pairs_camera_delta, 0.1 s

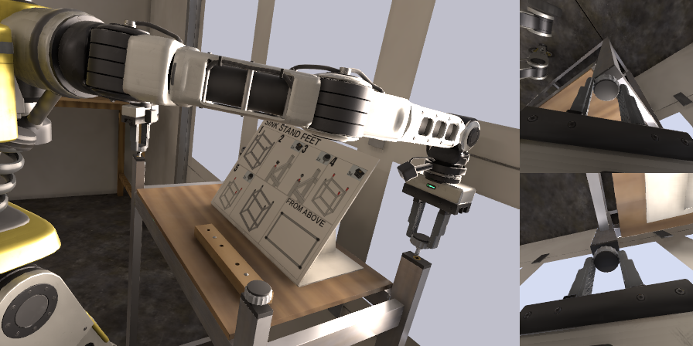R 319 124 699, -15 94 30, -52 -33 79, 37. L -360 -83 1068, -14 94 30, 31 -25 92, 37. Base. Camera 421, 14 -94 -30

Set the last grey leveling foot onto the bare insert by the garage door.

R: position x=-1 y=+8 z=+2 rotation rx=+0.2 ry=+0.1 rz=+0.0 grip=-37 | L: position x=+0 y=+0 z=+0 grip=-37 | base forward=+0 left=+0 turn_left=+0.0
